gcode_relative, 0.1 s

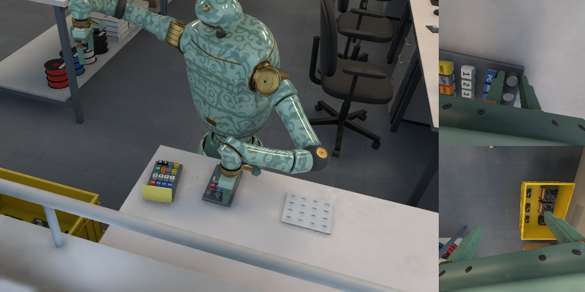R 442 -438 995, 0 0 -100, 76 65 0, 110. L 439 340 772, 1 0 -100, 90 44 0, 27. Base. Camera 1208 927 1817, -59 -49 -65, -68 73 7

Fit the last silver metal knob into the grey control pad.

T2 G91 G1 X0.2 Y0.5 Z3.4
